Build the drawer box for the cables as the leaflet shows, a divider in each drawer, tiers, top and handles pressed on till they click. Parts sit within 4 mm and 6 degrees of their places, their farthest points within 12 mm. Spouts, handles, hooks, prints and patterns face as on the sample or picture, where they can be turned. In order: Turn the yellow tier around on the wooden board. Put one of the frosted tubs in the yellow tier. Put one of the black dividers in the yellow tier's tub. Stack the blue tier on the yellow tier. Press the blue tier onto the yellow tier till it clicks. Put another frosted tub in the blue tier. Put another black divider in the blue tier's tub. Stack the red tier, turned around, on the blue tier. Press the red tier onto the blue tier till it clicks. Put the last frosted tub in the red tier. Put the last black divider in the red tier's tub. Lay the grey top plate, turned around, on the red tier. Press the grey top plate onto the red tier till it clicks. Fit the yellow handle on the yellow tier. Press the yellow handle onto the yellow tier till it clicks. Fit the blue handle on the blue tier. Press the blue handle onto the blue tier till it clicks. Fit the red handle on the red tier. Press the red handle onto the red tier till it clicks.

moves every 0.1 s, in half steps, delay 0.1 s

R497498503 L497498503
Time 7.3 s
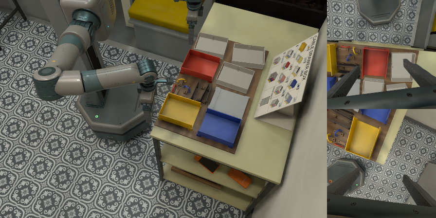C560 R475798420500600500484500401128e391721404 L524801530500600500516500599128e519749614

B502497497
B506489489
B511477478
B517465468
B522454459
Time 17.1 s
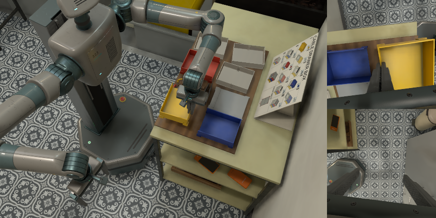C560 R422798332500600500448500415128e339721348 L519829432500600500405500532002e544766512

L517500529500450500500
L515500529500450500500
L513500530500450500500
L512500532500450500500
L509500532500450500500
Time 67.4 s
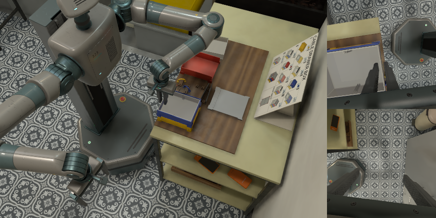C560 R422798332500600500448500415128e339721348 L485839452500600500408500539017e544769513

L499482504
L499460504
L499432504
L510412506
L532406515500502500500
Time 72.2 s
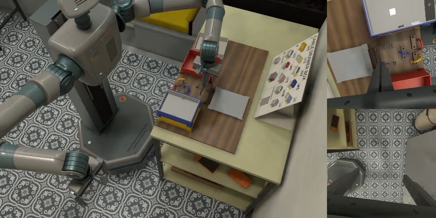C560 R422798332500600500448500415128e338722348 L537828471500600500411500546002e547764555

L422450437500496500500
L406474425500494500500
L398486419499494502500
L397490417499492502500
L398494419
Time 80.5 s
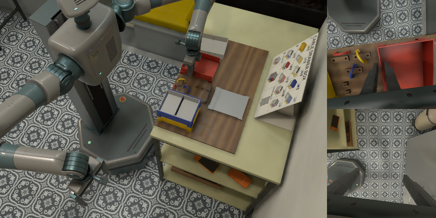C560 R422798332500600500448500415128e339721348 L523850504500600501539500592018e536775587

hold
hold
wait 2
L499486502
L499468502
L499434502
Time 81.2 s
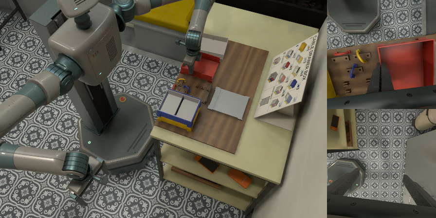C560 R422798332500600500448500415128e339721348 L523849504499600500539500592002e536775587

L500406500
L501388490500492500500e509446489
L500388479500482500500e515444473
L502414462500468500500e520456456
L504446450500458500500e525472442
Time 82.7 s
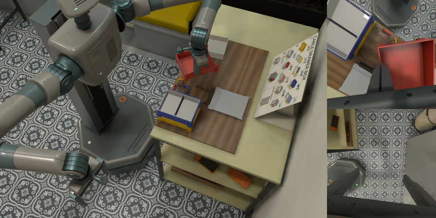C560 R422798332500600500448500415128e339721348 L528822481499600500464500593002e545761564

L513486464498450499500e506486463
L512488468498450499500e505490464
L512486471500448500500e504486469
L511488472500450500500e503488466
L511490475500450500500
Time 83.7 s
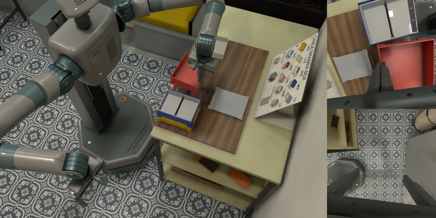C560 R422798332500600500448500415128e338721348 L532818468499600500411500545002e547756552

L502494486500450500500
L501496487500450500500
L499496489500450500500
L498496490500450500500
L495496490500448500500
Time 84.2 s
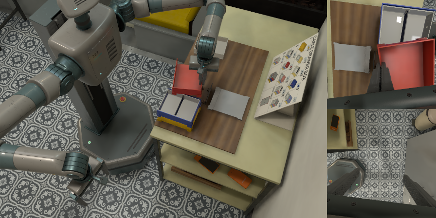C560 R422798332500600500448500415128e338721348 L533817464500600500401500511002e547756548

L492494491500448500500
L490496494500448500500e499486486
L488494495500450500500e499486489
L486496495500450500500
L484494494500450500500
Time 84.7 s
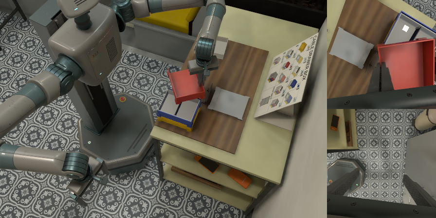C560 R422798332500600500448500415128e338722348 L531817462500600500403500474002e547754546

L480496493500450500500
L477496493500450500500
L474496493500450500500
L474494493500448500500
L473494495499448502500
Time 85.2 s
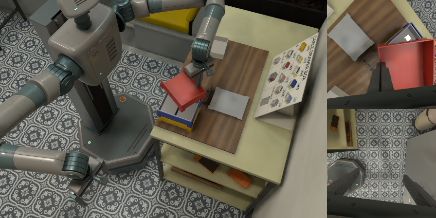C560 R422798332500600500448500415128e338721348 L527816460500600500419500441002e547752543

L471494493499448502500
L468496491499450502500
L465496488500450500500
L465504488500452500500
L467512489500456500500
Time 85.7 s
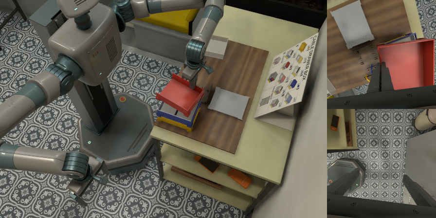C560 R422798332500600500448500415128e338721348 L521816458500600500446500416002e547751540

L476524495500470500500
L486530498
L493524502499494502500
hold
hold
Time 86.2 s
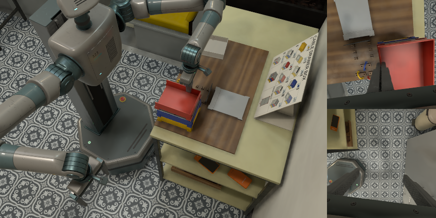C560 R422798332500600500448500415128e339721348 L517821456500600500460500408002e547753536

hold
L500498503
hold
L503502503
L506506500500498497500
L508512499e500500494
L507514498
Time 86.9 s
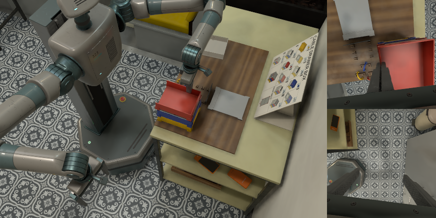C560 R422798332500600500448500415128e338721348 L518822456500600500461500408002e547754537

L504514501
L500514503
L500512503
L500510503
L499506502
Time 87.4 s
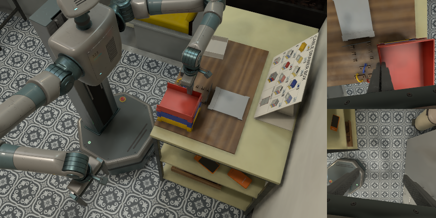C560 R422798332500600500448500415128e339721348 L519825456501600500461500408002e547754536

hold
hold
hold
L500500503500500500515
hold
hold
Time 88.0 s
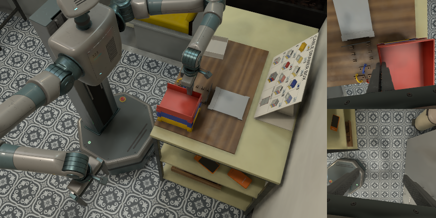C560 R422798332500600500448500415128e339721348 L519826456501600500461500408017e547755536

hold
L499492504
L497482503
L497458503
L499430502
L488420489
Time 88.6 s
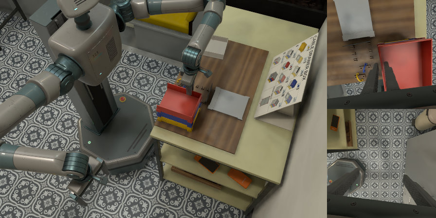C560 R422798332500600500448500415128e339721348 L519822456501600500461500408017e547754536

L464434468
L440470447500500500496
L425508434
L434540439500500500496
L455562460e495530439
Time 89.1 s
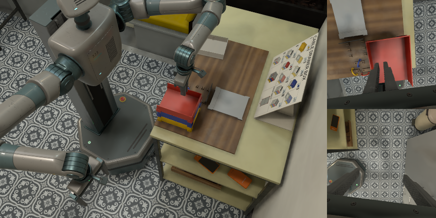C560 R422798332500600500448500415128e339721348 L509814447501600500461500408007e545747526

L476574482500500500493e501542469
L490574496499500502500e502542486
L496566502
L497550503
L499536502
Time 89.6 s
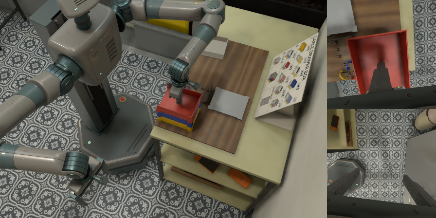C560 R422798332500600500448500415128e339721348 L505828443500600500461500408000e545755518

L499526502
L500522503
L500526503
L500532503
L500536503
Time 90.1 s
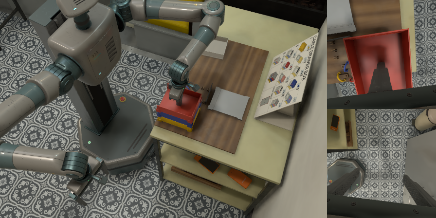C560 R421798332500600500448500415128e339721348 L505831443501600500461500408000e545757518

hold
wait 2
L500524503
L500510503
L500478503
L500440503
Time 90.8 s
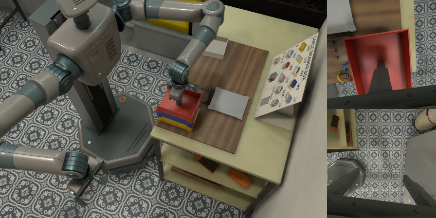C560 R422798332500600500448500415128e339721348 L505831443500600500461500408000e545757518

L500398503
L498374511498504499510
L507396541500514500506
L518432574500526500497
L530478606502536501500e512496604
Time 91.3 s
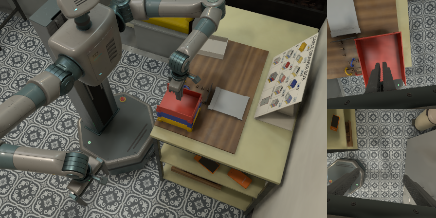C560 R422798332500600500448500415128e338721348 L505814444501600500459500409002e544747520

L533508623500544500504e512516623
L534528631500546500500e509530635
L533536633500548500500e502540640
L534536631500548500500e492538642
L534536631503548500505
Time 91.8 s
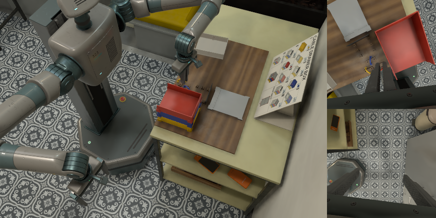C560 R422798332500600500448500415128e338721348 L513815471500600499432500427008e546751552

L534536631503546500500
L536536632501546498500
L536536632500546500500
L536536632500548500503
L534536631500548500500e431524645
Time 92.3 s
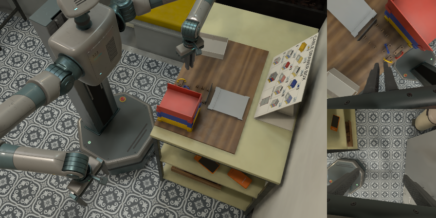C560 R422798332500600500448500415128e338722348 L520822494501600499413500450013e541758577

L531536631501548498500
L531536631501546498500
L528536631503548500504
L527536633502548501500
L524534633500548500500
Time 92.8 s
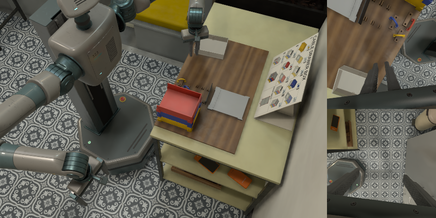C560 R422798332500600500448500415128e339722348 L527830521500600499402500482020e525763607

L521534633500548500500
L520534632501546498500
L518534625501544498500
L516530612501540498500
L511522587501532498500
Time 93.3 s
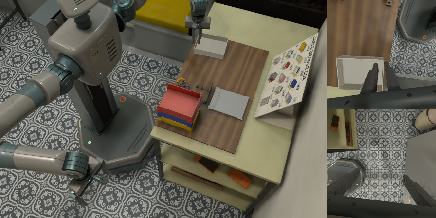C560 R422798332500600500448500415128e339722348 L532837548500600499401500515020e502766628

L507514562501522498500
L504508535
L502504515500506500500
hold
hold
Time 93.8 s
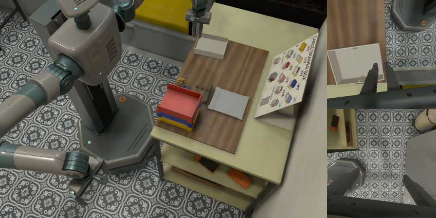C560 R422798332500600500448500415128e339721348 L534840560500600499405500530020e492765635

L497498500
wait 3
L498498499
L497498497
hold
hold
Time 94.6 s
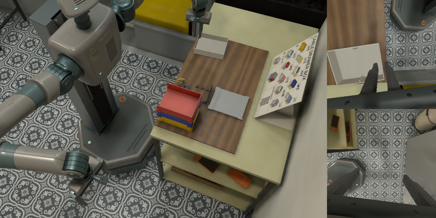C560 R422798332500600500448500415128e339721348 L534840560500600499405500530020e492765635

hold
L499508502
L499520502
L499536502
L500544500
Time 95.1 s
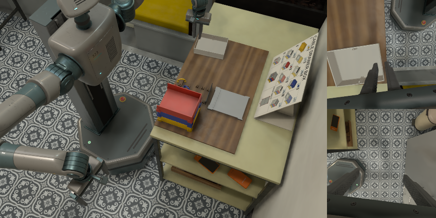C560 R422798332500600500448500415128e339721348 L533842560500600499405500531020e492765634

L500548500
L500546500
L499540502
L499532502
L497520500
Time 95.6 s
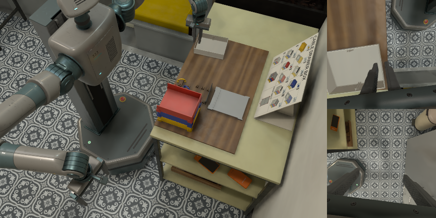C560 R422798332500600500448500415128e339721348 L534852560500600499405500531020e494766633

L497510500
L499502502501500498500
L499500502501500498480
hold
hold
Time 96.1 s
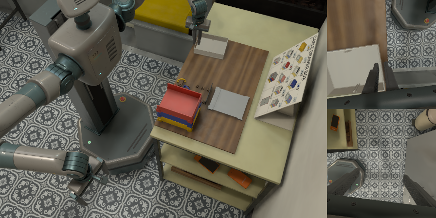C560 R422798332500600500448500415128e339721348 L534854560500600500405500531002e495766633

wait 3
L500484500
L500466500
L500434500
L497406497
L493386481
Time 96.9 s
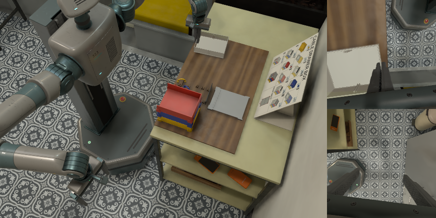C560 R422798332500600500448500415128e339721348 L534848560500600500405500530002e493765634

L486382458
L481404422500502500500
L476430391
Re501500498 L470452370500504500500e616492413
L468460363499504502500e622486397
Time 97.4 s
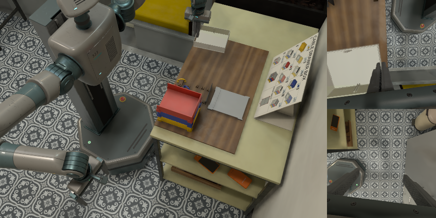C560 R422798332500600500448500415128e339721348 L531829550501600500405501531002e501765629

L467462362e619476386
L466462363499504502500
L465462361
L464462362
L458462362498504499500
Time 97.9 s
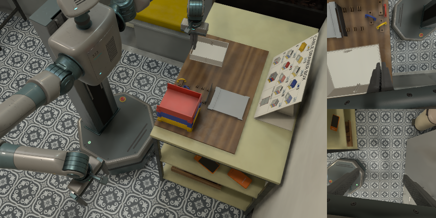C560 R422798332500600500448500415128e339721348 L525821521500600500406500533002e526761606

L449462367e578462345
L434462375
L422460383499502502500
L409464388499504502500
L405468390
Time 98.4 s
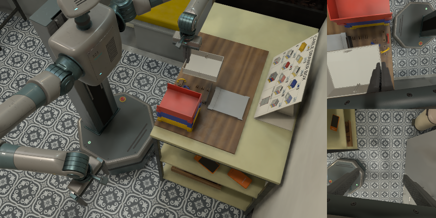C560 R422798332500600500448500415128e339722348 L514814494501600500406500535002e542753573

L402476393e519460327
L402480393498504499500e509458329
L401484394e496462329
L401488394499504502500e485468332
L406496401e479480346
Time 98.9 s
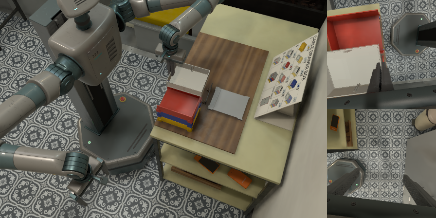C560 R422798332500600500448500415128e339721348 L495809471501600500407501537002e546744538

L418506412499502502500
L441520440497502500500
L467528468
L487522491
L497512500
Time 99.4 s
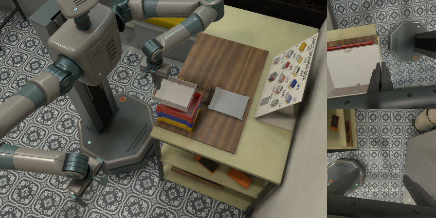C560 R422798332500600500448500415128e339721348 L479811454500600500408500539002e541743511

hold
hold
hold
hold
hold
